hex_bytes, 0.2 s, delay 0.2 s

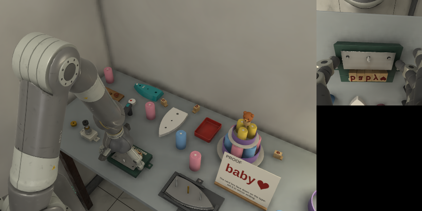R -184 949 679, 4 99 11, -82 -3 57, 121, tips 0 -77 177, 30 98 175, 0 68 178, -30 95 176. Base. Camera 996, -4 70 71, 100 5 0

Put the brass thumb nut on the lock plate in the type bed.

7FF8017F18008008002BA80080C7F28008767B28008138008008807AC800800800
